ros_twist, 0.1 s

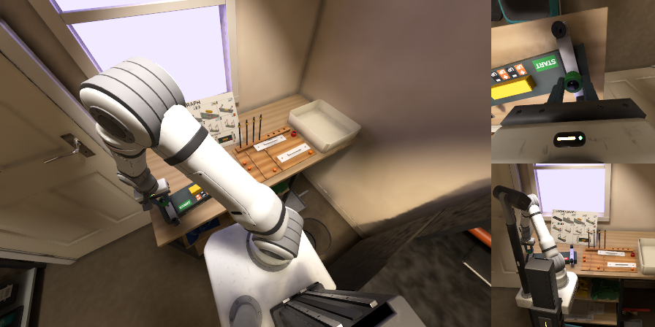R 390 336 115, 0 0 -100, -7 100 0, 33. Base. Head -23 54. Camera -9 122 776, 54 -23 -81, -39 -92 0

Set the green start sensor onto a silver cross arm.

twist: {linear: {x: 0.000, y: 0.000, z: -0.032}, angular: {x: 0.00, y: 0.00, z: 0.00}}
gripper: {position: 0.000}
cmd_vel: {linear: {x: 0.000, y: 0.000}, angular: {z: 0.00}}
head: {pan: 0.00, tilt: 0.00}
